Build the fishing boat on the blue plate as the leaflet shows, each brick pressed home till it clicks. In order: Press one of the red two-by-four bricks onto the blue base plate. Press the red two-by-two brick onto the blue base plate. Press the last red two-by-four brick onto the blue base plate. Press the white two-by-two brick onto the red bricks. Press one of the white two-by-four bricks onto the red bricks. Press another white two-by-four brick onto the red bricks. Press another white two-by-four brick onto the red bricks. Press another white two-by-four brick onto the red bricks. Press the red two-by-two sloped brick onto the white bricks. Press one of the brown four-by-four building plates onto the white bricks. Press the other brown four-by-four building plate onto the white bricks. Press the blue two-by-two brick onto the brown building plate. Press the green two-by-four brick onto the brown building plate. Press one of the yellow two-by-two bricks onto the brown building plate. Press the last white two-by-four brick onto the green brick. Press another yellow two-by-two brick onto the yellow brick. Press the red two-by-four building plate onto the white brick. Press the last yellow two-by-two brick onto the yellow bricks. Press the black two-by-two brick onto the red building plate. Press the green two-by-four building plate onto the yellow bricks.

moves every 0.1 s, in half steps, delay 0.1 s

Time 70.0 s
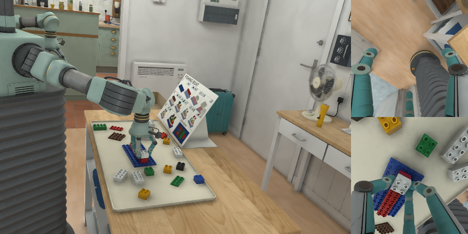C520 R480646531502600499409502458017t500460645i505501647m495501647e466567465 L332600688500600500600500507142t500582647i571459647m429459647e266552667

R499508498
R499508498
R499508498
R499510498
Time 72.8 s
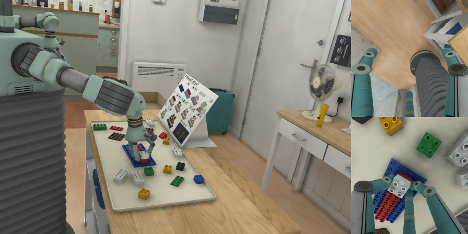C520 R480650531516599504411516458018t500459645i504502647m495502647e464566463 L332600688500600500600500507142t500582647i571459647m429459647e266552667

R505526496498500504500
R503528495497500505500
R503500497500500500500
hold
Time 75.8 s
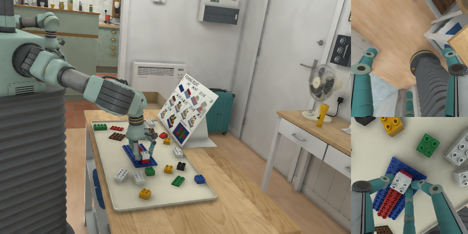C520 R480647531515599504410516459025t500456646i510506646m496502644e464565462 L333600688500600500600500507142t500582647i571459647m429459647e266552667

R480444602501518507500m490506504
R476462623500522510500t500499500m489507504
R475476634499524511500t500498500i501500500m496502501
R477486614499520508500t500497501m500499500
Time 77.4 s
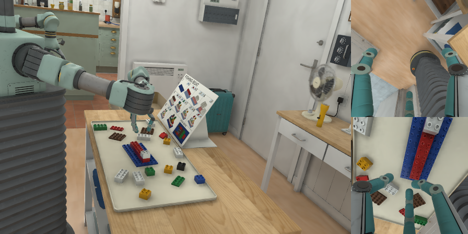C520 R473633569505600502402506482033t500453647i512507646m488507647e478576498 L332600688500600500600500507142t500582647i571459647m429459647e266552667

R479536607498518507500
R483550581498514507500
R490554544
R495548519501504502500
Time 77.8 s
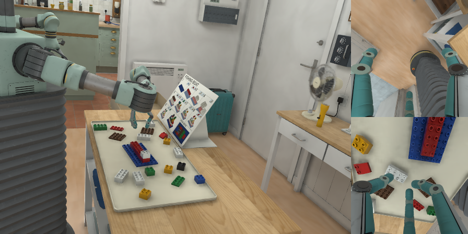C520 R470638587501600500400501492033t500453647i512507646m488507647e478581517 L332600688500600500600500507142t500582647i571459647m429459647e266552667

R497530503
R499514498
hold
hold
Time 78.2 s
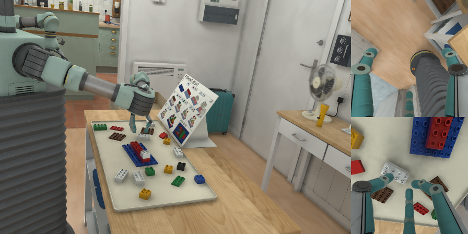C520 R469645590500600500400500494033t500453647i512507646m488507647e477586520 L332600688500600500600500507142t500582647i571459647m429459647e266552667

hold
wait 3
R502496496
hold
hold
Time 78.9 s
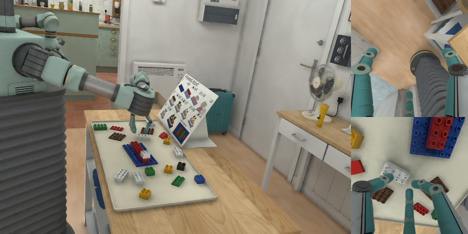C520 R470644590500600500400500494033t500453647i512507646m488507647e477585519 L332600688500600500600500507142t500582647i571459647m429459647e266552667

R499498498
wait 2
Rt500484500
Rt500490501
Rt500492501
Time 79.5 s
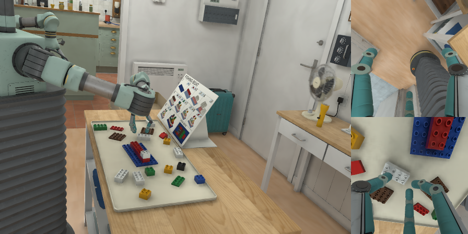C520 R470645590500600500400500494039t500445647i512507646m488507647e477586519 L332600688500600500600500507142t500582647i571459647m429459647e266552667

Rt500495501
Rt500494501
Rt500494501
Rt500494500
Rt500494500
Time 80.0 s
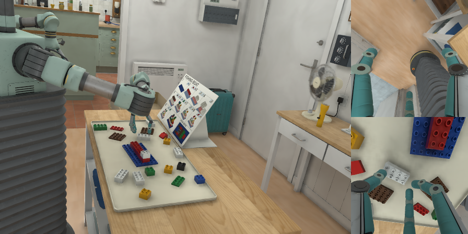C520 R470645590500600500400500494045t500436648i512507646m488507647e477586519 L332600688500600500600500507142t500582647i571459647m429459647e266552667

Rt500493500
Rt500494500
Rt500494499
Rt500493499
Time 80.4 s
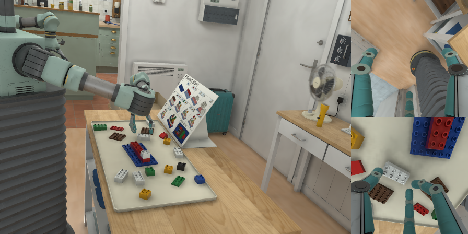C520 R470645590500600500400500494050t500428648i512507646m488507647e477586519 L332600688500600500600500507142t500582647i571459647m429459647e266552667

Rt500493499
Rt500494499
R500508497t500494498
R503524497
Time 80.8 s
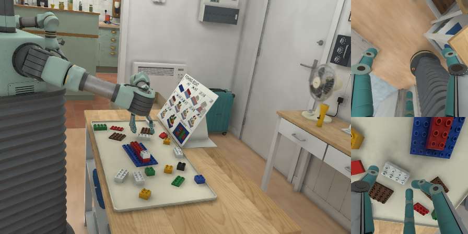C520 R470645590500600500400500494056t500420647i512507646m488507647e477586519 L332600688500600500600500507142t500582647i571459647m429459647e266552667

R503536497t500497499
R502536499
R500526497
hold
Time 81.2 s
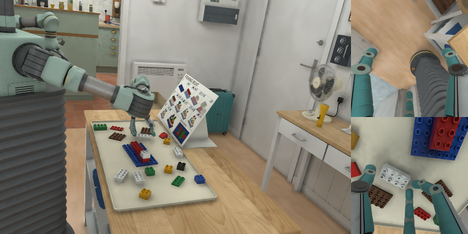C520 R470649590500600500400500494059t500416646i512507646m488507647e476588519 L332600688500600500600500507142t500582647i571459647m429459647e266552667

hold
hold
R499498498
hold
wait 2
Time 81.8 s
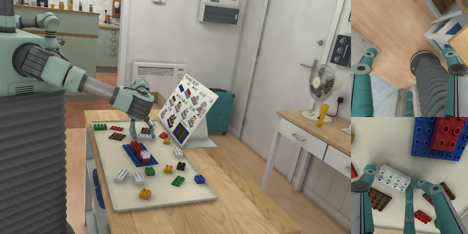C520 R470651590500600500400500494059t500415646i512507646m488507647e476589519 L332600688500600500600500507142t500582647i571459647m429459647e266552667

Rt500515501i496498500m505497500
hold
Rt500515500i496498500m506497499
Rt500508500i496497500m502499499
Ri495497500
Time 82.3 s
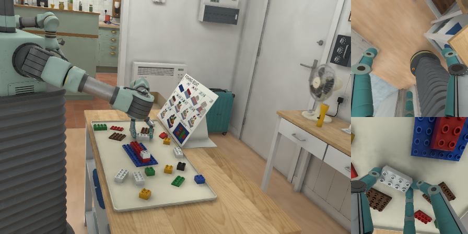C520 R470651590500600500400500494045t500429646i509506647m492506648e476589519 L332600688500600500600500507142t500582647i571459647m429459647e266552667

Rt500519501i489493493m513491492
Rt500530500i479486483m523485483
Rt500538497i472481473m531480473
R500488497i473481474m529480474
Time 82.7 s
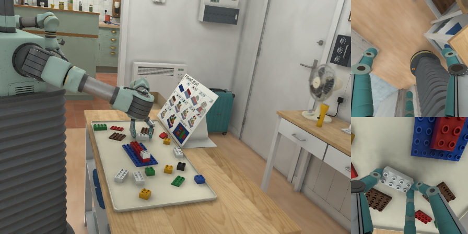C520 R470651590500600500400500494041t500433646i506507647m494507647e476589519 L332600688500600500600500507142t500582647i571459647m429459647e266552667

R499470496i474481475
R501446486500496500500i474480476m527479475
R502428470500492500500
R506426444500486500500
